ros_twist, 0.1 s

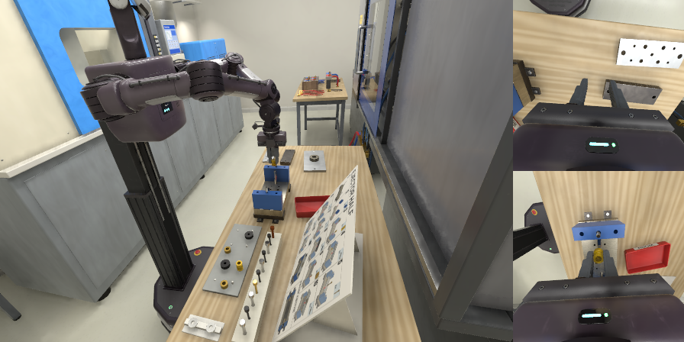R 503 61 165, 0 0 -100, 100 -5 0, 17. L 470 304 89, 0 0 -100, 6 100 0, 40. Base. Camera 644 -829 624, -21 85 -49, 98 18 -10

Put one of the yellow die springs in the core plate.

right_twist: {linear: {x: 0.002, y: 0.004, z: -0.033}, angular: {x: 0.00, y: 0.00, z: 0.00}}
right_gripper: {position: 0.000}
left_twist: {linear: {x: 0.001, y: -0.005, z: 0.001}, angular: {x: 0.00, y: 0.00, z: 0.00}}
left_gripper: {position: 0.040}
cmd_vel: {linear: {x: 0.000, y: 0.000}, angular: {z: 0.00}}
